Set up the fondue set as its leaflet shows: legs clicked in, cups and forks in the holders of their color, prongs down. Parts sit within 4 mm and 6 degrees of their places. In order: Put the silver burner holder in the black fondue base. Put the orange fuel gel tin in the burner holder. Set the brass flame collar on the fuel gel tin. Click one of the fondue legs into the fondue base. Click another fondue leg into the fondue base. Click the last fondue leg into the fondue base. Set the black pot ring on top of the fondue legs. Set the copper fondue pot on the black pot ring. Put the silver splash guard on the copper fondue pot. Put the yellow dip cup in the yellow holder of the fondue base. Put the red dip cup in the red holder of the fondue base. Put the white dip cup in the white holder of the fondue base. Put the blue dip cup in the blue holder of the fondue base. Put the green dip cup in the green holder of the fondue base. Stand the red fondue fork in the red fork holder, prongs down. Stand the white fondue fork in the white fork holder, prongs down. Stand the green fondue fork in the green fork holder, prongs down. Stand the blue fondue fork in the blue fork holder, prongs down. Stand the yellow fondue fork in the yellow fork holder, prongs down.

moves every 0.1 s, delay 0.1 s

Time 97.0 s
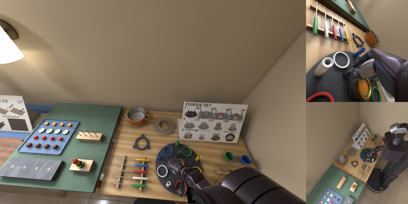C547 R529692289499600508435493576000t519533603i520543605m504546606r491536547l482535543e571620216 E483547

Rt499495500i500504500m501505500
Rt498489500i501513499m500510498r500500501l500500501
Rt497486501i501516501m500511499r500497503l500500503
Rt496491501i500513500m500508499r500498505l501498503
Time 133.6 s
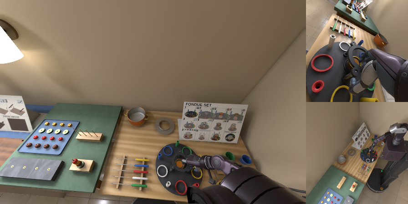C547 R553686289495599489415502553034t511507591i513569592m505538557r491535550l482534546e601600239 E483547

R499481500m500499503r500500502l500500501
R498483500l500500501
R499489500
R498495500r500500501
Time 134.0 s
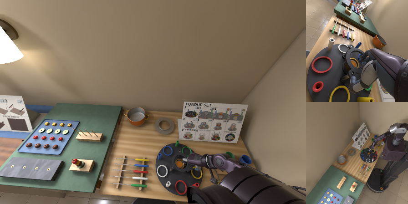C547 R553681289495599489415502553030t512510591i513569592m505537562r492535554l482533548e604596239 E483547

Rl501500501
hold
Rr500499501
Rl500499500
hold
R500500501
hold
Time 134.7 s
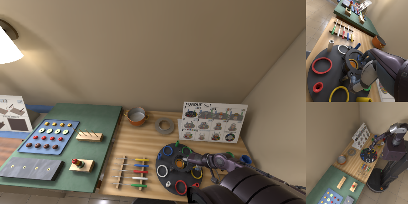C547 R553679289495599489415502553030t512510591i513569592m505536562r492533556l482533550e604595239 E483547

hold
R499500500
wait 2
Rt501499501i500502501m500500501
Rt501492506i500511503m499504510r500500503l501500501
Rt502480509i502526503m498521529r499508524l501500512
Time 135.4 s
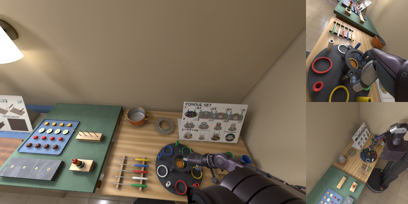C547 R554679289495599489415502553030t513510591i513569592m505536562r492533556l482532550e604595239 E483547

Rt501470505i504534499m498555533r496539541l497518535
Rt499466492i505529495m499568519r498566533l492551534
Ri504517494m500552502r499566511l491571509
Rm500526494l493556490
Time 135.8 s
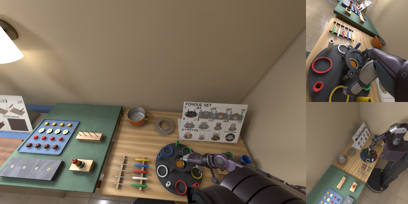C547 R554679289495599489415502553080t514482599i516603593m503582599r490564597l480546583e604595239 E483547

Rm500510495r501516493l499526485
Rr500510495l501508492
R500494502501503500500t500506506i500489509m500490508r500492508l503490509
R502485504502507501500t500512509m500489509r500490508l502490509
